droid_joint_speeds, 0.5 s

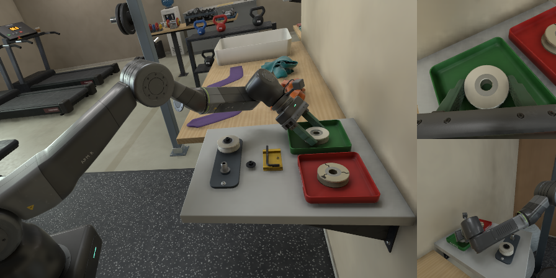R joints -26 77 33 -52 65 -85, 862 174 21, 50 -55 -66, -74 -67 0, 69. Torso joints 431. Camera 495 -420 467, 7 85 -52, 96 -19 -19

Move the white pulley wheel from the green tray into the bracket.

[-0.02, -0.18, 0.23, -0.03, -0.02, 0.07, 0.46, 0.000]
